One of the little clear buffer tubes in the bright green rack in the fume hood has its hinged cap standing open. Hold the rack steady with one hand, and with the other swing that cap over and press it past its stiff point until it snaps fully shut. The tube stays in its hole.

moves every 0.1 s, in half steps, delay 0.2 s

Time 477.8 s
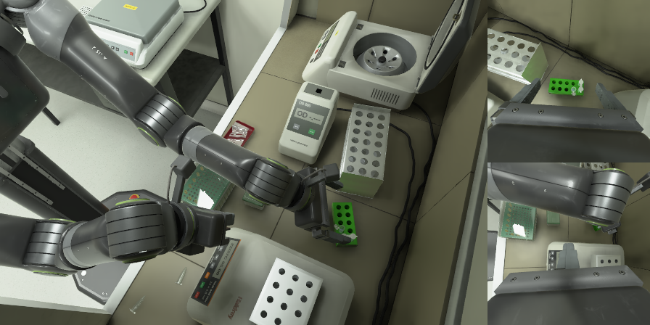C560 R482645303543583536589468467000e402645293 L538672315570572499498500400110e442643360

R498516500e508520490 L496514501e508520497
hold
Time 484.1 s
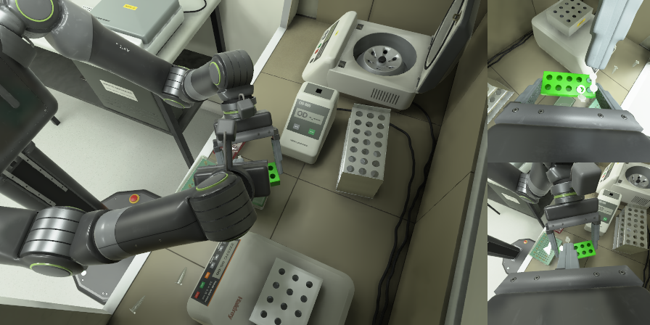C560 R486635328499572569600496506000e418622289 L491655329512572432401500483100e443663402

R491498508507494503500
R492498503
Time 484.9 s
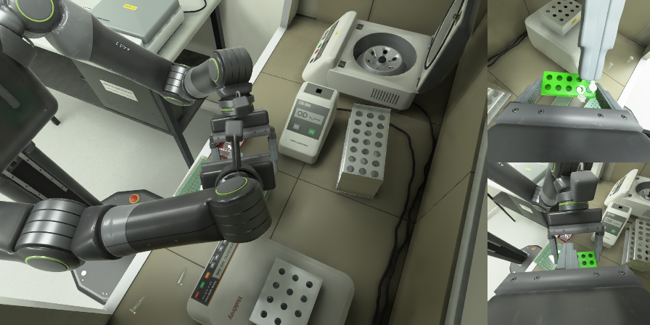C560 R485635332489564576599500514000e419617289 L490654329510572431401500487100e443663403

R492498499
hold
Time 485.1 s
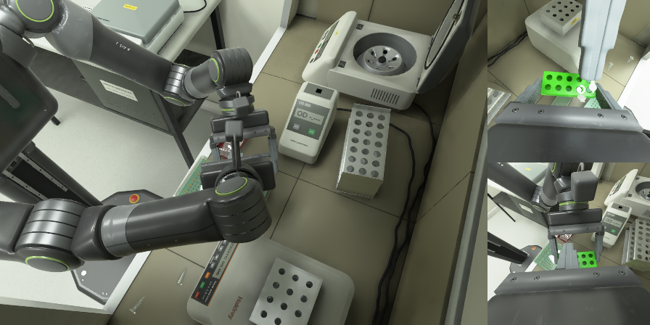C560 R485635332489564576599500514000e419617289 L490655329510572431401500487100e443663403

hold
R490508512
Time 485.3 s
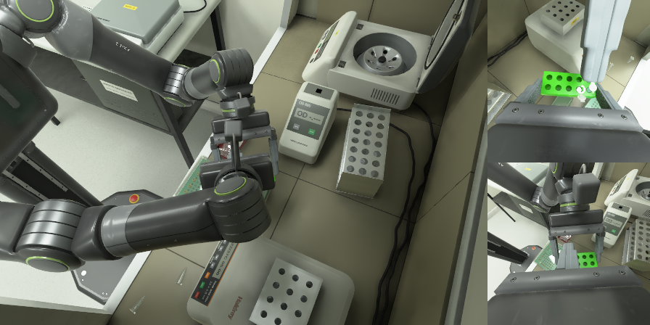C560 R485635332489564576599500514000e419618289 L490655329509572431401500487100e443663403

R488520526
R489524532
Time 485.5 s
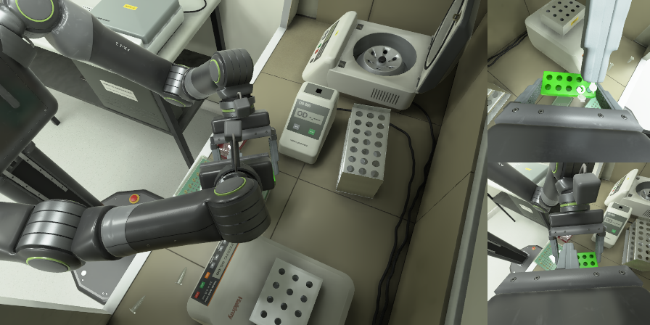C560 R485635332489564576599500514000e419618289 L490655329509572431401500487100e443663403

R489524530
R490522524
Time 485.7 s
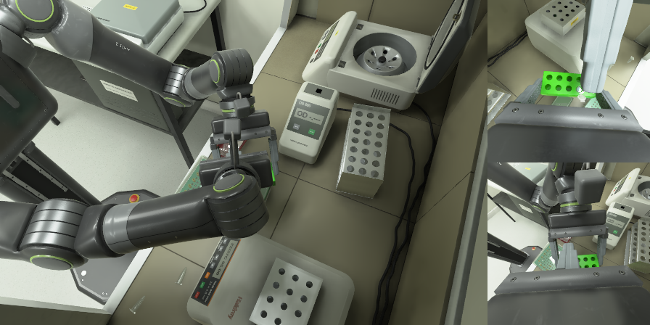C560 R484637335489564576599500514000e418620291 L490655329509572431401500487100e443663403

R491518518
R493512507
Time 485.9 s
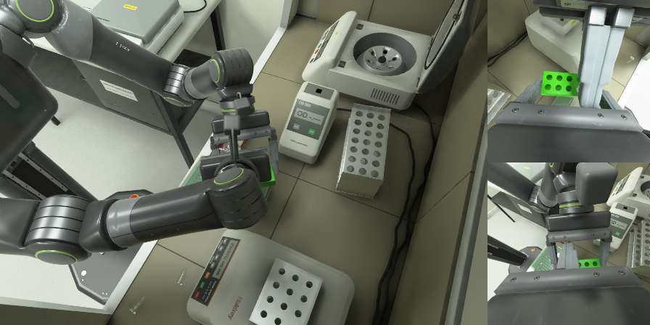C560 R484640338489564576599500514000e418623294 L490655329509572431401500487100e443663403

R495508497
R496502489
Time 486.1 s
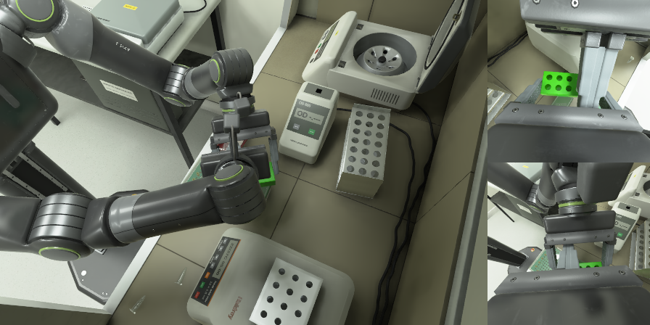C560 R483643341489564576599500514000e417624295 L490655329510572431401500487100e443663403

R495498485
R495494483
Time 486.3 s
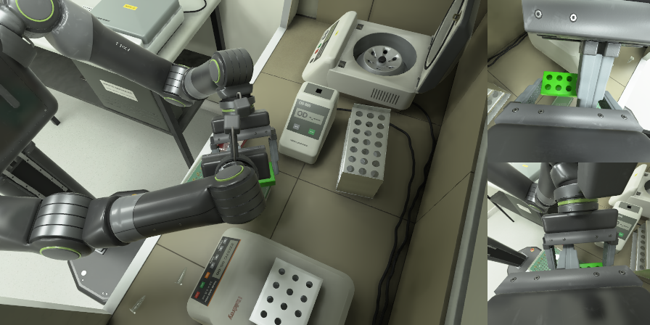C560 R483644341489564576599500514000e417624295 L490655329510572431401500487100e443663403

R495494485
R497492484
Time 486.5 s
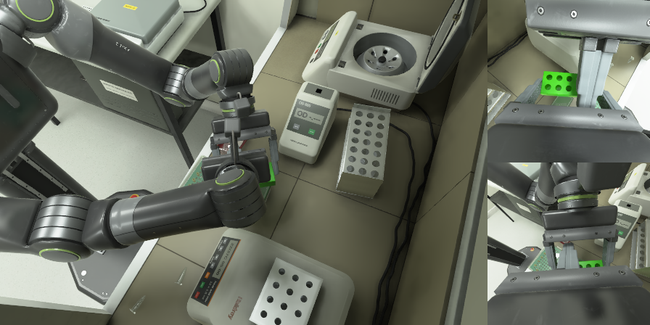C560 R483644339489564576599500514000e417624294 L490655329510572431401500487100e443663403

R497492482 L496496501
R496494478
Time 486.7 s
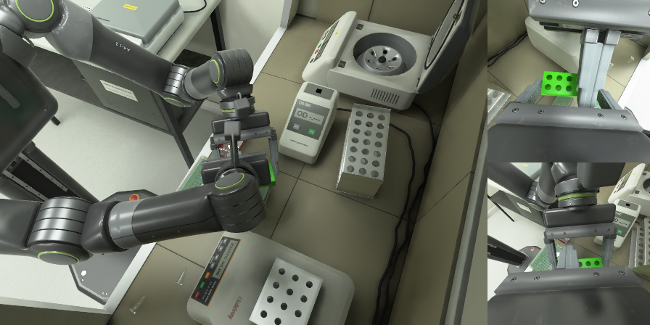C560 R484643337489564576599500514000e417624293 L490655329510572431401500486100e443663403

R496498478
R497502480
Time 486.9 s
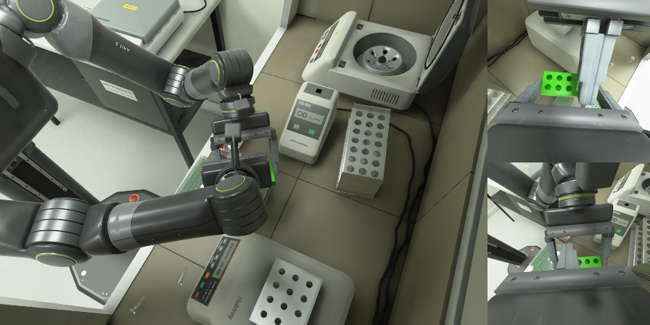C560 R484642336489564576599500514000e417623292 L490655329510572432401500486100e443663403

R497504480
R497504482
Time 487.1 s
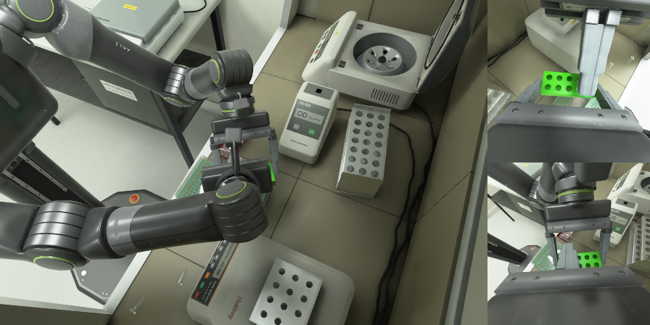C560 R484642333489564576599500514000e418622291 L490655329510572431401500487100e443663403

R496504487
R495506493
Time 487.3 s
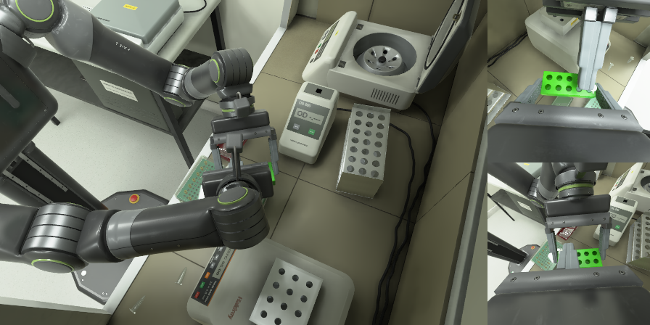C560 R484643331489564576599500514000e418622290 L490655329510572431401500487100e443663403

R493510497
R494510501
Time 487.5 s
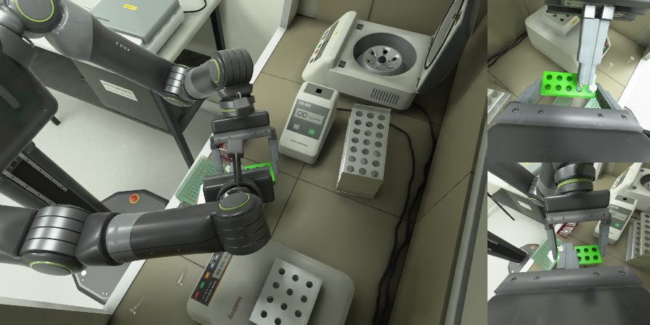C560 R485643330489564576599500514000e418622289 L490655329510572431401500487100e443663403

R494512501 L496496499498500500500
R492512501
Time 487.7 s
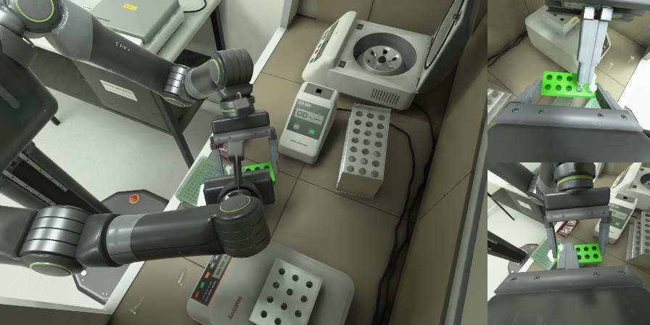C560 R485644329489564576599500514000e418622289 L490655329510572432401500487100e443663403

R492514501
hold
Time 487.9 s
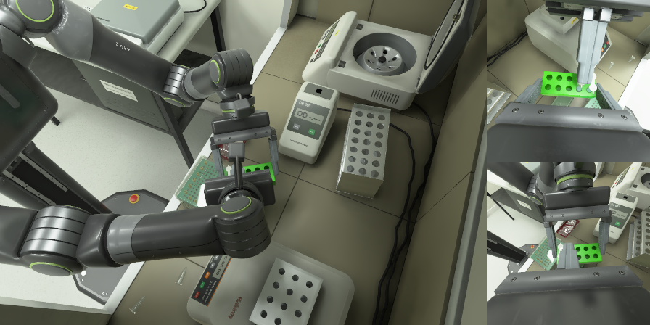C560 R485645330489564576599500514000e418622289 L490655329510572432401500486100e443664403

hold
hold
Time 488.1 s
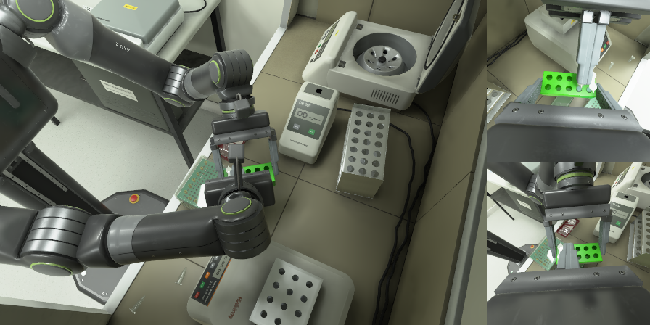C560 R485646330489564576599499514000e417622289 L490655329510572432401500486100e443664403

R492492501
R494476501498502500500 L498490498
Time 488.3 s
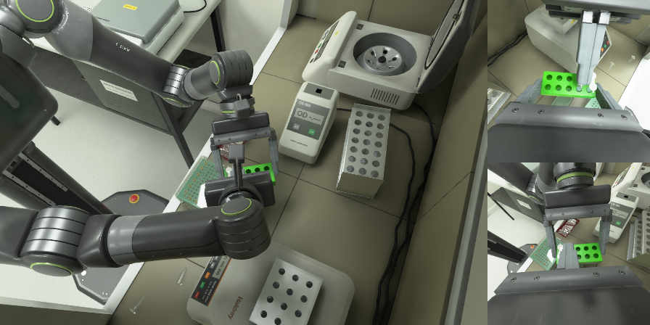C560 R485646330489564576599499514000e418622289 L490656329510572432401501486100e443664403

R497468496495506497500 L506496497500494502500
R500468488491510493500 L517504495500488502500
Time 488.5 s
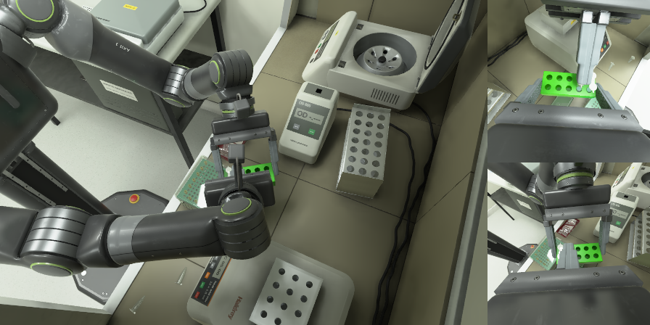C560 R485645329489564576599500514000e418622289 L490655329510572431401501487100e443664403

R501474482484512493500 L532508486500478500500
R504476477482514491500 L548512482502470500500
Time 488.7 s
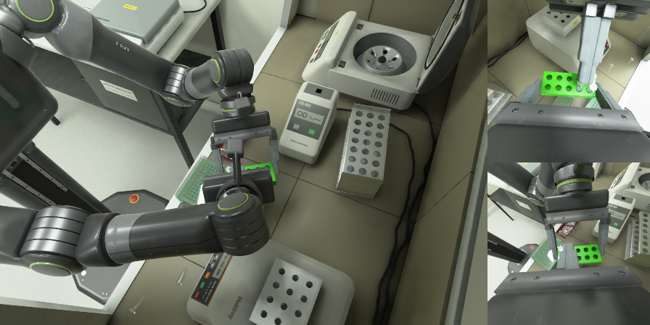C560 R485642329492565575599499512000e418622289 L491654329510572431401500485100e444663402

R505478473480518489500 L555514478502466500500
R507484468478520488500 L557514478500462500500
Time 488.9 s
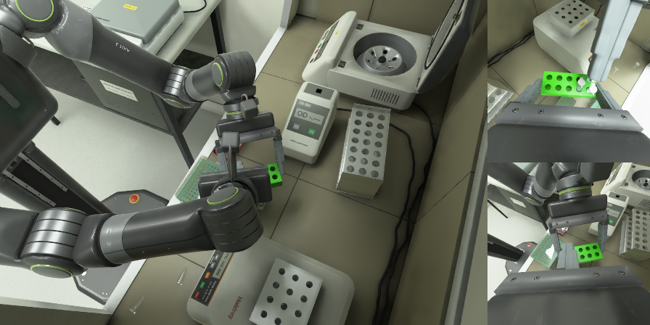C560 R486639327497570571600497507000e417623288 L495655327515572432403499477100e443663400

R506490466478522488500 L555512478500462498500
R506492464480522487500 L553512481500462498500
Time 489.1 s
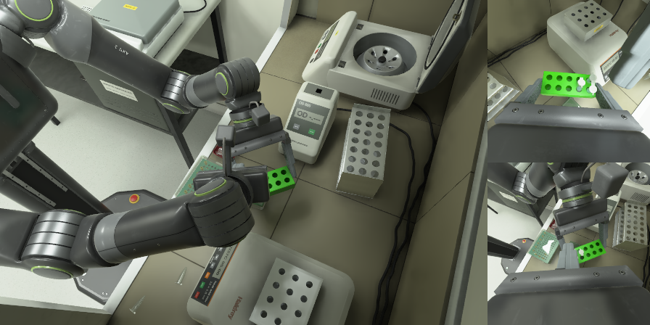C560 R487637324505575566600493501000e417625288 L501657325524572435406499465100e443663396

R504498463482522487500 L553512481500462500500
R503504461482522487540 L552512481502462500500
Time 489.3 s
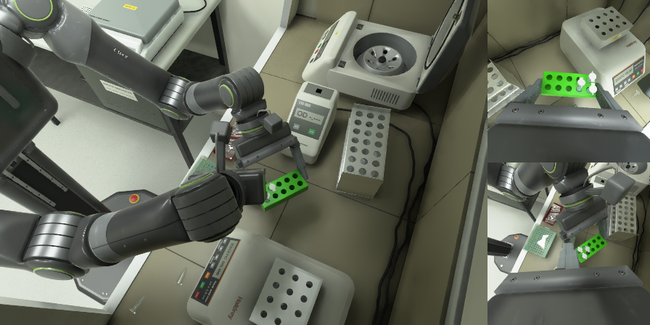C560 R488636320514580558599488493000e416627288 L508659322533572439412499452100e443663391

R501508461482520489540 L549514479502462500500
R499508462484520489540 L547514480500462498500
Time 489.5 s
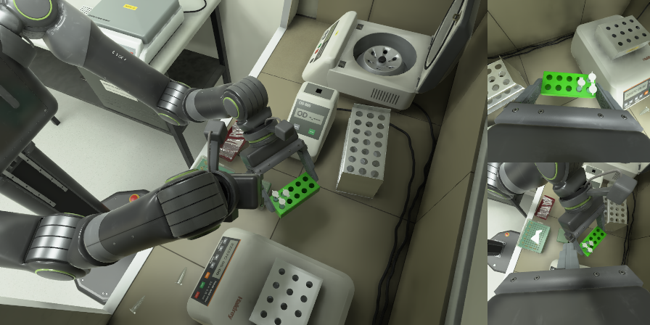C560 R489636316522583551597483486000e415630288 L514660320541572444420499440100e443662387

R498510464484518491540 L544514484500462498500
R496510466486518492540 L542514487502462500500
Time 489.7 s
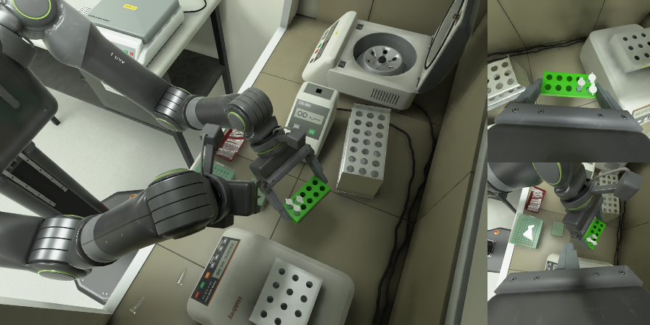C560 R490636312530585543595477479000e414633289 L520662318549572451430499429100e443661381

R493510469488516492540 L540514485502462500500
R491510471488514492540 L538514483500462500500
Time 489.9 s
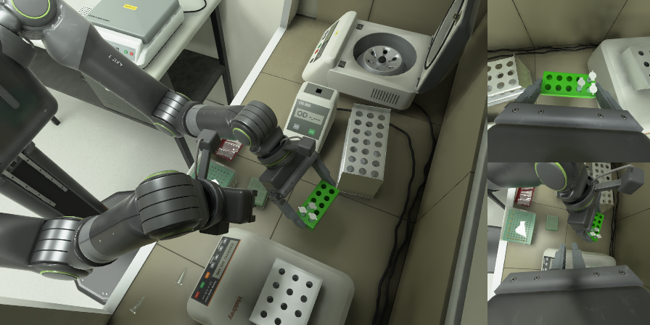C560 R490638308536586535592472474019e412636290 L525664316556572458441499420100e443660376

R491508473491512493540 L535514482500462500500
R492508477493510497540 L532518484500462500500
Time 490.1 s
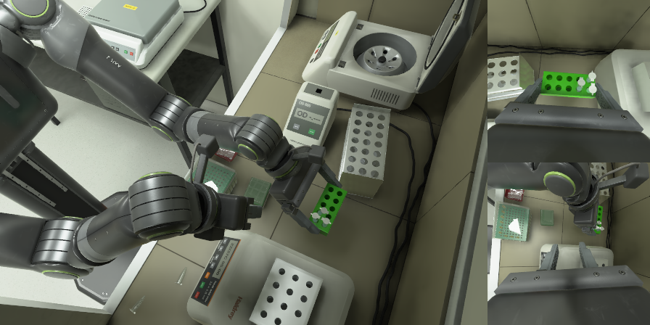C560 R490639304541587529590468469048e411639291 L530665314561572467453500412100e443657371

R493506483495508497534 L528530497500464498500
R492504489495506497500 L525542514500464498500
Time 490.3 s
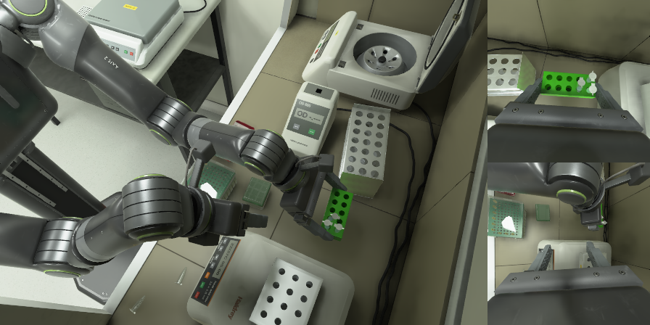C560 R489640301544586524587464466076e409641291 L535667312565573476466499406100e444654366

R493500495 L518560521500470500500
L512570520502480500500
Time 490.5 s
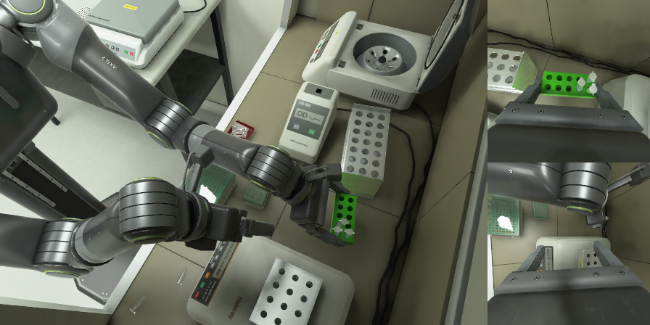C560 R488641299546586521586463464105e409643292 L539671311568572485480499402100e445650363

L504564513502488500500
L499548506500494500500
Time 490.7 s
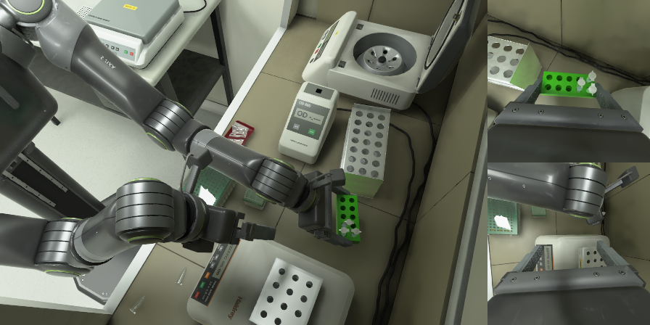C560 R488641299547586519585462464110e408643292 L541677313569572494492499400100e445649361

L495534505
L494526503
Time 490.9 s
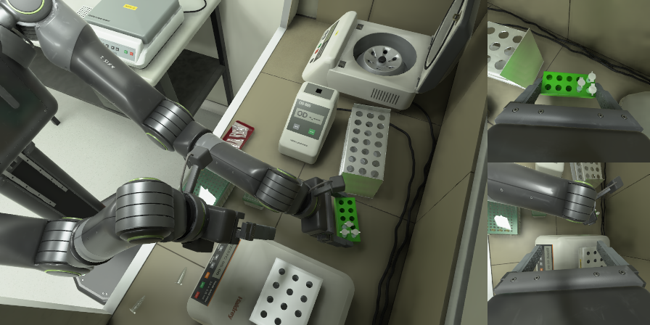C560 R488641299547586519585462464110e408643292 L542685315569572498497500400100e445649360

L496516503
L496510501
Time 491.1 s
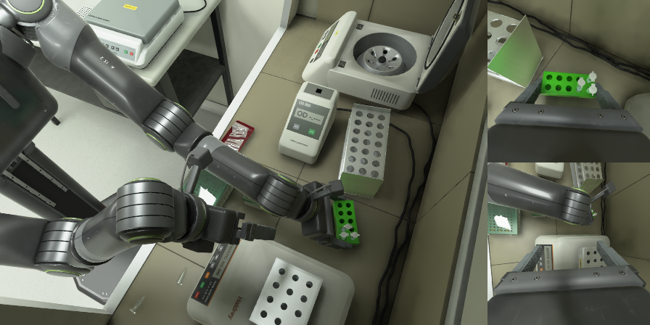C560 R488641299547586519585462464110e408643292 L542689315569572498497500400100e445649360

L496504501
hold
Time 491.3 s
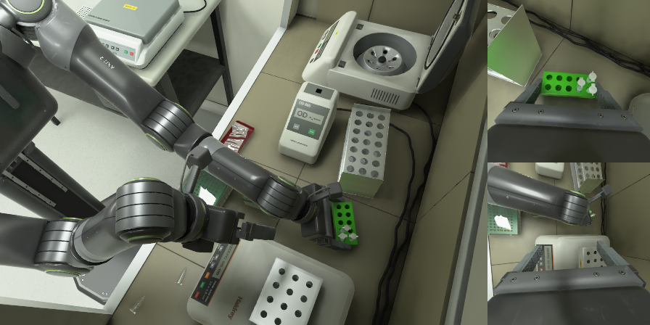C560 R488641299547586519585462464110e408643292 L542691315569572498497500400100e445649360

hold
hold
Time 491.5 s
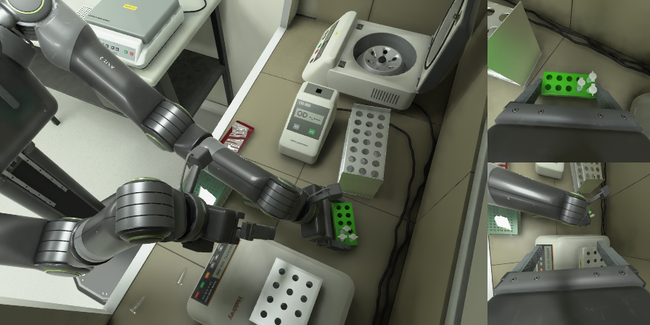C560 R488641299547586519585462464110e408643292 L542692315569572498497500400100e445649360

hold
R500498500
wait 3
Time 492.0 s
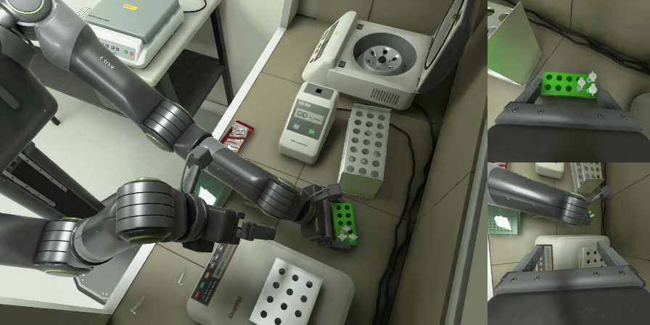C560 R488641299547586519585462464110e408643292 L542692315569572498497500400100e445649360

L494498501500498500510
hold
L496498501
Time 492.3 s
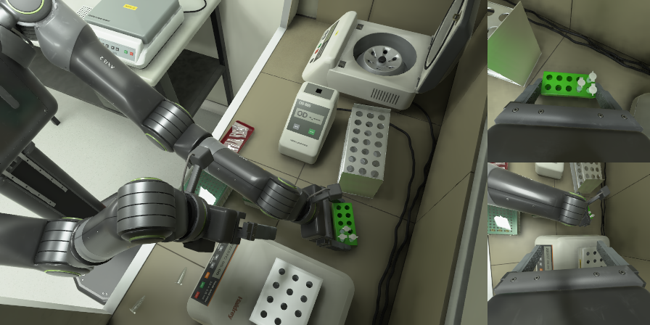C560 R488641299547586519585462464110e408643292 L542692315569572498497500400100e445649360

hold
R498500500
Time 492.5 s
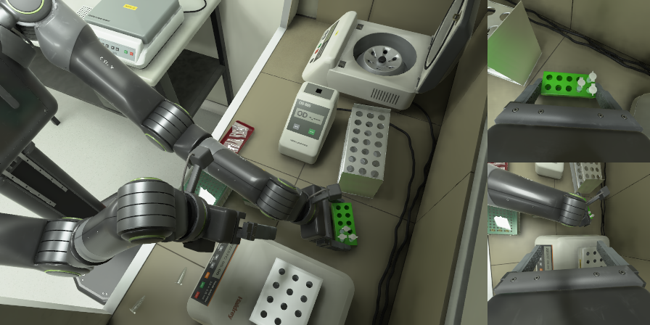C560 R488641299547586519585462464110e408643292 L542692315569572499498500400100e445648360

hold
L492490501
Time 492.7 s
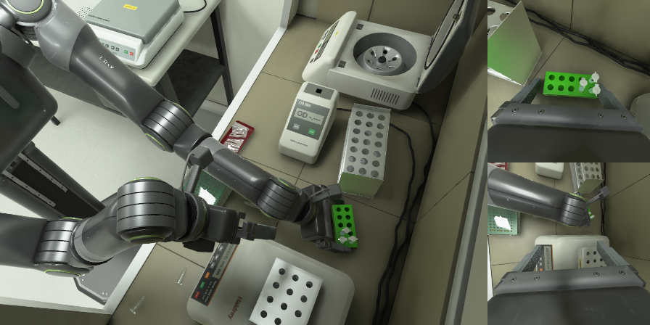C560 R488641299547586519585462464110e408643292 L542692315569572499498500400110e445648360

L484474503
L482454501
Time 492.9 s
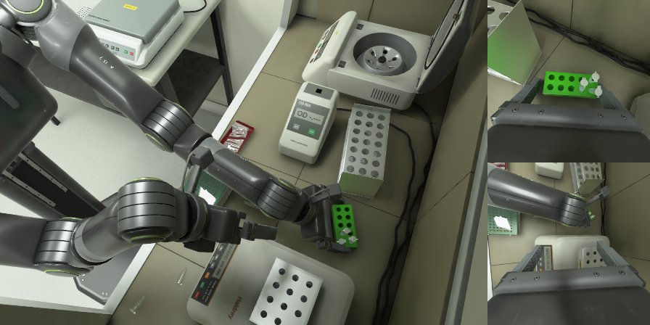C560 R489641299547586519585462464110e408643292 L542693315569572499498500400110e445648360

L484436501
L492426499
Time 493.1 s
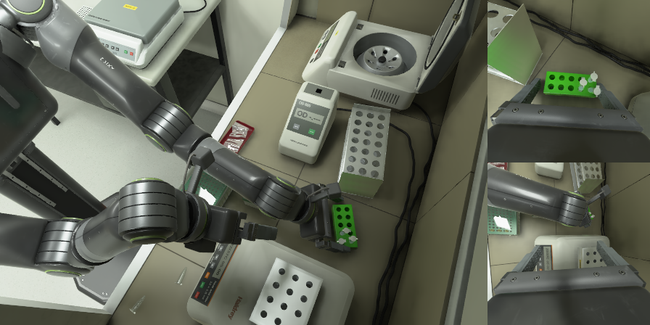C560 R489642299547586519585462464110e408643292 L541690315569572499498500400110e444650360

L500426500
L506428501
